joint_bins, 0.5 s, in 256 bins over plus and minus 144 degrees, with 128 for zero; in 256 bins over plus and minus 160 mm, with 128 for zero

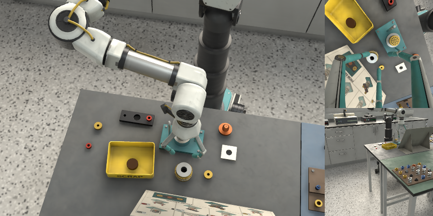R joints 77 24 -103 114 71 -78 -35, 449 23 903, 0 0 -100, -63 78 0, 63, tips 0 -38 200, 33 19 199, -33 19 199. Torso joints 477. Base. Camera 941 133 2065, -46 -17 -87, -33 94 -1

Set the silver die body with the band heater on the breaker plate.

125 125 127 120 126 131 125 93 128 128 128 128 128 128 128 128 128 128 128 128 128
